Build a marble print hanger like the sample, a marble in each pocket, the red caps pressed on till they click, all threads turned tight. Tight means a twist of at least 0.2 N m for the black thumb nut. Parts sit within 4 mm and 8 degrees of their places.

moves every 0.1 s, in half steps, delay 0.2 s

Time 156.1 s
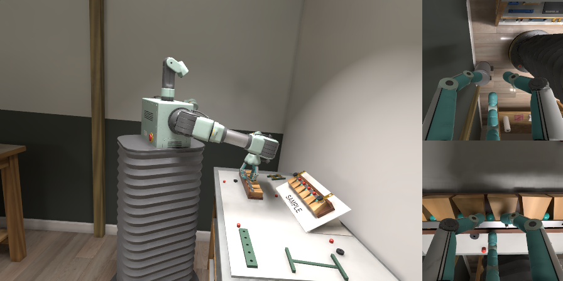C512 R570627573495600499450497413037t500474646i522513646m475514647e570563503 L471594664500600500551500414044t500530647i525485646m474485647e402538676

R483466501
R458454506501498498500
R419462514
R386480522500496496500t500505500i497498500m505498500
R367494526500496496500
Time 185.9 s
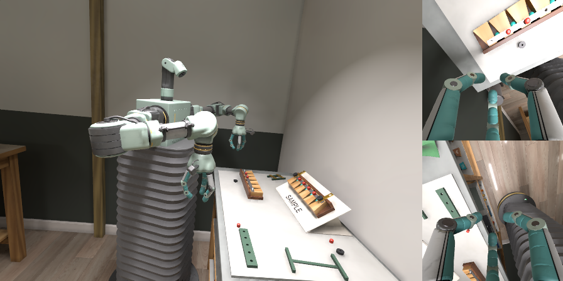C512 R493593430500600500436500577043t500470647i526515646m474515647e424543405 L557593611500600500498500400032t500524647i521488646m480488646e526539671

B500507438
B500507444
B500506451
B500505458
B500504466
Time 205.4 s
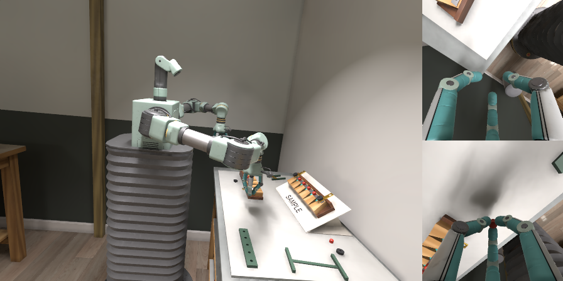C512 R560617504500600500402500478011t500488647i512507646m487508647e532556439 L520594629500600500466500406044t500530647i526485647m474485647e464536673

B502477582
B502479580
B501480576
B501481572
B501482567
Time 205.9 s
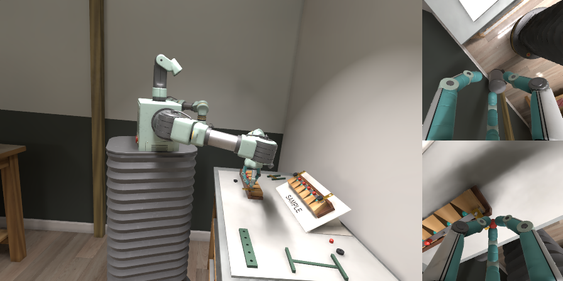C512 R564617533500600500415500447011t500488647i512507646m487508647e560556465 L485594639500600500499500400044t500530647i526485647m474485647e415536660

B501483562
B500485556
B500487549
B501488542
B501490536
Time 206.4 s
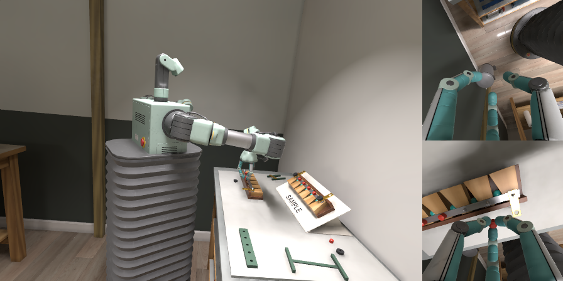C512 R561617552500600500428500431011t500488647i512507646m487508647e571556482 L462594639500600500520500402044t500530647i526485647m474485647e392536647

B500492529
B500495521
B500497513
hold
hold
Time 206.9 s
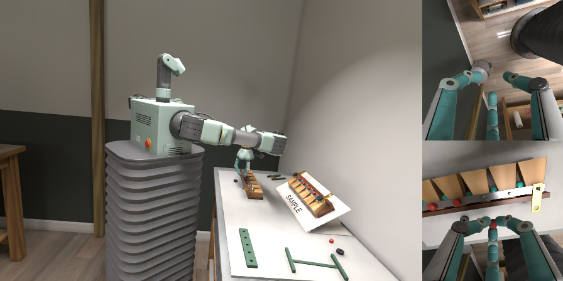C512 R558617563500600500437500422011t500488647i512507646m487508647e576556495 L449594636500600500532500405044t500530647i526485647m474485647e377536635

hold
Rm506495497
hold
hold
hold
R514492483502524501500
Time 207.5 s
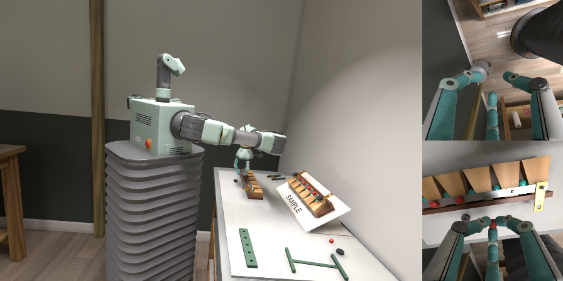C512 R558617563500600500438500422011t500488647i512507646m488508647e576556495 L448594636500600500532500405044t500530647i526485647m474485647e377536635

R525488469502550501500
R538488456502574501500
R541492451502584501500
R543498449503590499500
R541502451503588499500
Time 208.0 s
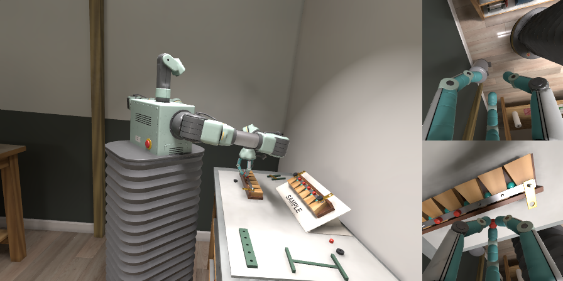C512 R563616558500600501415500448011t500488647i512507646m488508647e578557488 L448594636500600500532500405044t500530647i526485647m474485647e377536635

R532512461503570499500
R523520472502546501500
R511518486500522500500
R504512493
hold
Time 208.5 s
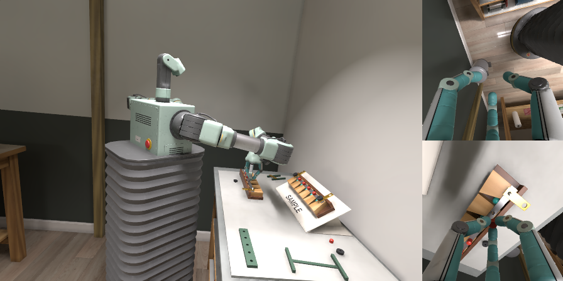C512 R569618551501600502400501490011t500488647i512507646m488508647e578561480 L448594636500600500532500405044t500530647i526485647m474485647e377536635

hold
hold
R499498497
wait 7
R498502499
R498506499
R498510499
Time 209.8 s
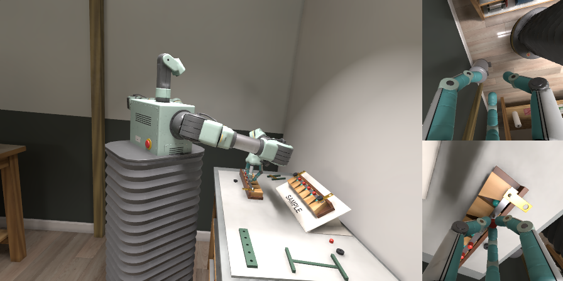C512 R570619551501600502400501492011t500488647i512507646m488508647e578562480 L448594636500600500532500405044t500530647i526485647m474485647e377536635

R497512498
R497512498503500499500
R498512496
R499512497
R499514497
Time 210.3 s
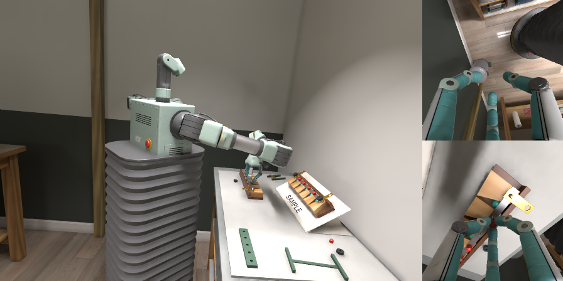C512 R569622551501600503400501492011t500488647i512507646m488508647e578564479 L448594636500600500532500405044t500530647i526485647m474485647e377536635

R499514497
R499512497
R499510497
R499506497
R499504497
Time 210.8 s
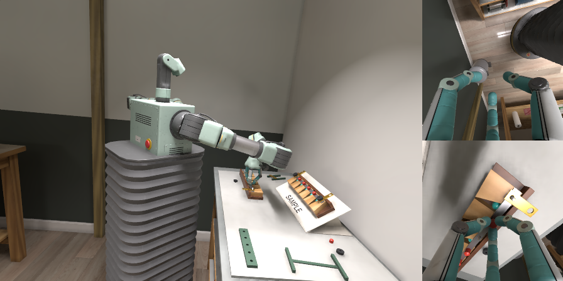C512 R569625551501600503400501492011t500488647i512507646m488507647e577566479 L448594636500600500532500405044t500530647i526485647m474485647e377536635

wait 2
Ri495498498
Rt500502499i498499499m503498499
Rt500499500i501500500m499500500
Rt500498500i502501500m499501500
Rt500497500i503502500m497501500
Rt500496500i503502500m497502500
Rt500494500i504503500m495502500
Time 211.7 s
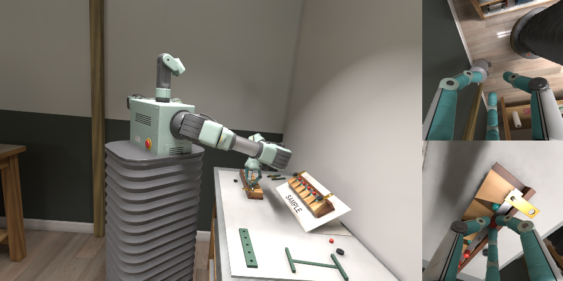C512 R569626551501600503400501492014t500486647i513507646m486508647e577566479 L448594636500600500532500405044t500530647i526485647m474485647e377536635

Ri503502500m497502500
Rm498501500
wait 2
R499494497
R498490499497500501500
R498484499
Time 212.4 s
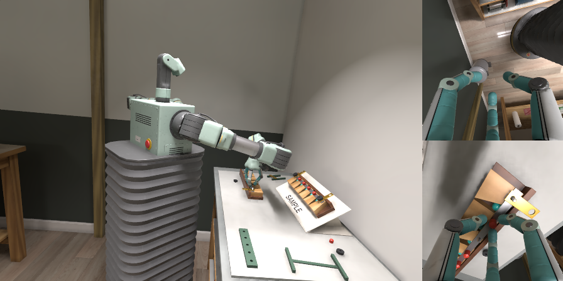C512 R569626551501600503400501492024t500480647i517510646m482510647e577567479 L448594636500600500532500405044t500530647i526485647m474485647e377536635

R498482499
R498482499499500502500
R498484499
R499486497499500502500
hold
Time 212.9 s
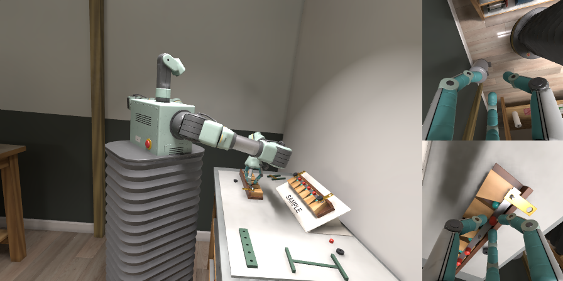C512 R569624551501600501400501492025t500480647i517510646m482510647e577565480 L448594636500600500532500405044t500530647i526485647m474485647e377536635

hold
Rt500501500m501499500
Rt500506500i497498501m505497500
hold
Rt500506500i496498500m505497500
Rt500506500i495497500m505497500
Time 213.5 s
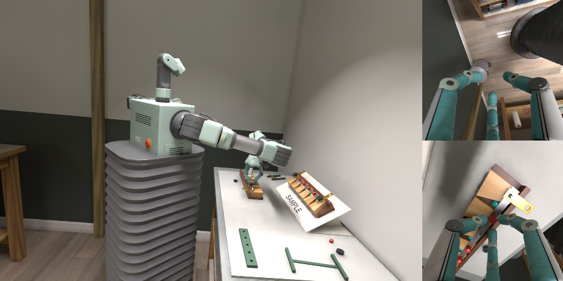C512 R569622551500600501400500492023t500481647i517510646m483510647e578564480 L448594636500600500532500405044t500530647i526485647m474485647e377536635

Rt500506500i495497500m505497500
Rt500506500i495497500m505497500
Rt500506500i495497500m505497500
Rt500505499i495497499m505497499
R498500496i495497499m505497499
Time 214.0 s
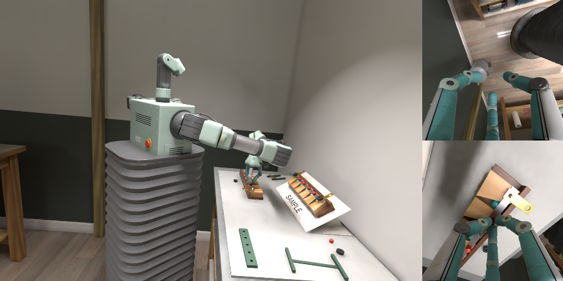C512 R569622551500600501400500492006t500491647i511506647m490505647e578564480 L448594636500600500532500405044t500530647i526485647m474485647e377536635

R498506496t500503498i497498498m504498498
R499510497t500505498i495497497m506496497
R499512497i495497497
R499514497t500507497i492495496m508495495
R499518497
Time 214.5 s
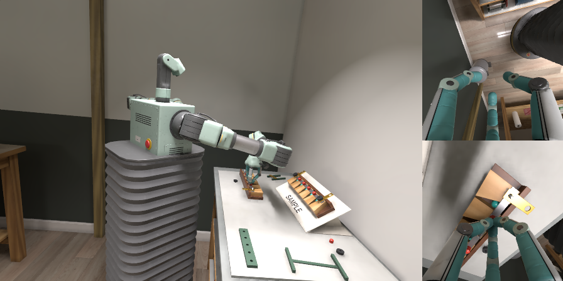C512 R569623551500600501400500492000t500493647i507504647m493504647e577564480 L448594636500600500532500405044t500530647i526485647m474485647e377536635

R499522497
R498526496i492495495
R498530496t500507496i491494494m509493494
R498534496t500508496i490493494m510492494
R498536496t500509496i489493494m511492493
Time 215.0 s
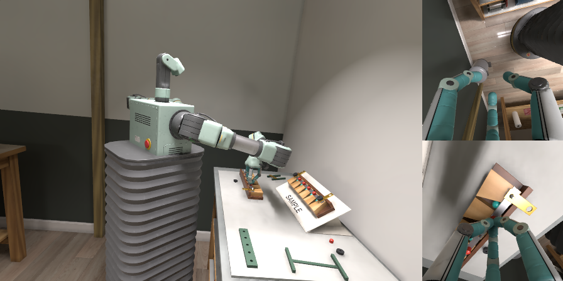C512 R569624551501600502400501492000t500494647i508505647m493505647e577565480 L448594636500600500532500405044t500530647i526485647m474485647e378536635

R498540496496500502500t500510495i487492492m513491492
R503500499500500500500
Rt500508496i490493494m510492494
Rt500506497i492494495m508493495
hold
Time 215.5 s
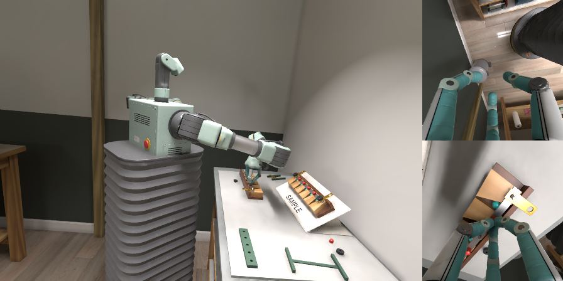C512 R569624551501600501400501492000t500495646i508506647m494506647e577565481 L447593636500600500532500405044t500530647i526485647m474485647e378536635

hold
hold
R504472479500498500500t500505498i492494496m507494496
R509448456500496500500t500502499i496497498m503497498
R520440410500494500500t500499500i501501500m501500500
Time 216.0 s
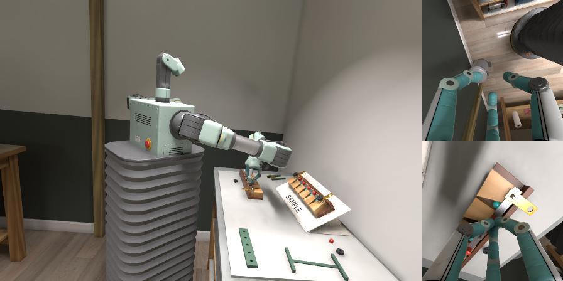C512 R569624551501600502400501492000t500495646i509506647m494506647e577565480 L448594636500600500532500405044t500530647i526485647m474485647e377536635

R526456371500492500500t500491500i508504500m494503500
R531476341500490500500t500486500i511506500m489505499
R534490334500488500500t500487500i509504500
R535498332500488500500
R536502333500488500500
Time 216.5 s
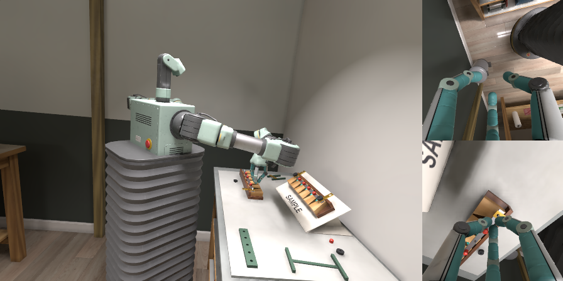C512 R574616533501600502401501488010t500487647i513508647m490507647e579558462 L448594636500600500532500405044t500530647i526485647m474485647e377536635

R540500335500490500500
R546500337500490500500
R554500339500490500500
R563500343498488499500
R578500350498488499500
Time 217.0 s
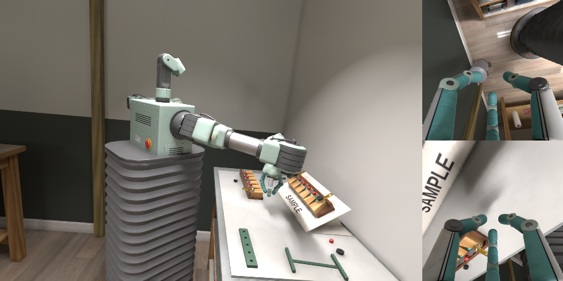C512 R583616495501600502402501479025t500480647i518510647m483511646e566551423 L448593636500600500532500405044t500530647i526485647m474485647e377536635

R590500361498488499500
R609500375500488500500
R623498391500488500500
R636502407500488500500
R641506422498488499500
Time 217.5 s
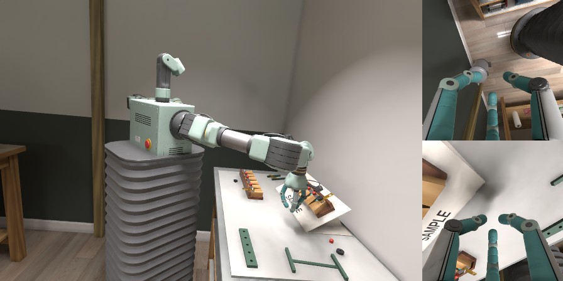C512 R599616468501600502404501471025t500480647i518510647m482511646e558546411 L448593636500600500532500405044t500530647i526485647m474485647e378536635

R631520437498490499500
R611534450499490497500
R576546468
R542548482
R516536494
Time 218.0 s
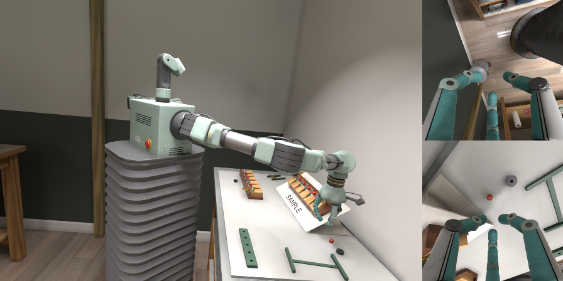C512 R630621451500600503407501463025t500480647i518510647m482511646e566551423 L448593636500600500532500405044t500530647i526485647m474485647e378536635

R503520499498498499500
R499506502
hold
hold
hold
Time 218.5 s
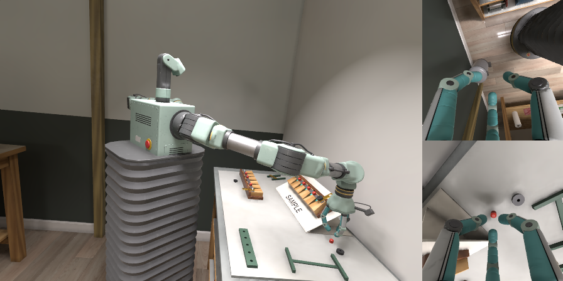C512 R633627450500600502408501462025t500480647i518510647m482511646e567554426 L448593636500600500532500405044t500530647i526485647m474485647e377536635

hold
hold
hold
R494496501
hold
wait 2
